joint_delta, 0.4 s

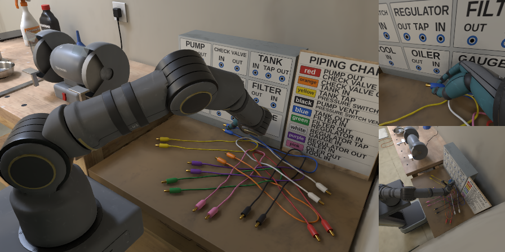R joints 43 63 31 78 54 31 -57, 628 -54 57, 9 70 -71, 99 -10 3, 3, tips 14 28 105, 14 50 106, 6 37 53. Torso joints 543. Base. Camera -119 -434 550, 69 51 -51, 59 -81 -1

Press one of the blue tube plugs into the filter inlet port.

R556351556699665234615497t501515494i501485494m500500499 B500500500
